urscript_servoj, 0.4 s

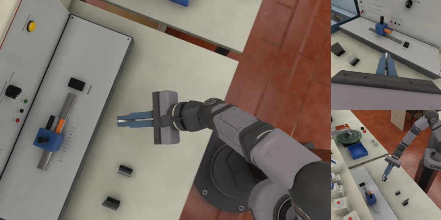R joints 72 26 125 106 42 -146, 374 -403 95, 77 -30 -57, -36 -93 0, 5. Torso joints 795. Camera 286 -324 970, -3 -7 -100, -92 40 0
servoj([1.2576, 0.4615, 2.1835, 1.8517, 0.7267, -2.5473])
rq_move(245)
set_torso([0.795])

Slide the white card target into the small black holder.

servoj([1.1337, 0.5270, 1.9129, 1.8811, 0.4814, -2.2667])
rq_move(255)
